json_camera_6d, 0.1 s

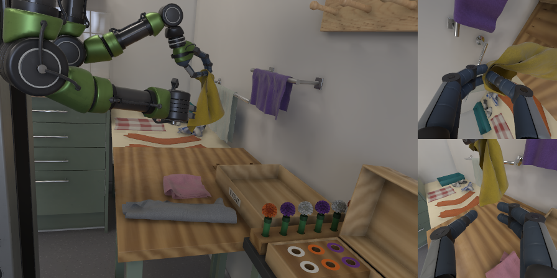R -85 -91 1083, 30 3 95, 94 19 -30, 35, tips 0 -26 146, 12 26 147, -12 25 147. L -10 -250 1220, 67 43 60, -45 88 -14, 0, tips 0 6 143, 12 -8 145, -12 -9 145. Camera 455, 10 -95 -28
{"right": {"position": [-0.085, -0.091, 1.083], "rotation": [0.187, -0.982, -0.027, 0.935, 0.186, -0.300], "gripper": 0.035, "thumb": [0.000, -0.026, 0.146], "index": [0.012, 0.026, 0.147], "middle": [-0.012, 0.025, 0.147]}, "left": {"position": [-0.010, -0.250, 1.220], "rotation": [0.596, 0.175, -0.784, -0.446, 0.884, -0.142], "gripper": 0.000, "thumb": [0.000, 0.006, 0.143], "index": [0.012, -0.008, 0.145], "middle": [-0.012, -0.009, 0.145]}}

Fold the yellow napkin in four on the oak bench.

{"right": {"position": [-0.087, -0.094, 1.087], "rotation": [0.196, -0.979, -0.055, 0.913, 0.203, -0.354], "gripper": 0.034, "thumb": [0.000, -0.026, 0.146], "index": [0.012, 0.025, 0.147], "middle": [-0.012, 0.025, 0.147]}, "left": {"position": [-0.004, -0.245, 1.215], "rotation": [0.713, 0.148, -0.685, -0.373, 0.908, -0.192], "gripper": 0.000, "thumb": [0.000, -0.004, 0.138], "index": [0.012, 0.001, 0.141], "middle": [-0.012, 0.001, 0.141]}}
